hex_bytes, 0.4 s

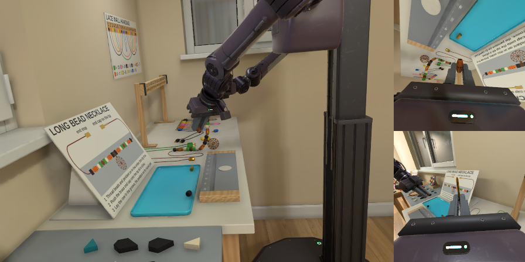R 31 158 1320, -77 1 -63, -63 1 77, 4. L -17 237 1016, -35 77 53, -88 -7 -48, 15. Base. Camera 417, -2 24 97, 100 8 0

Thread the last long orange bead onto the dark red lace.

801806800800800800FFF31E4BE80576246B75AEC7800800800
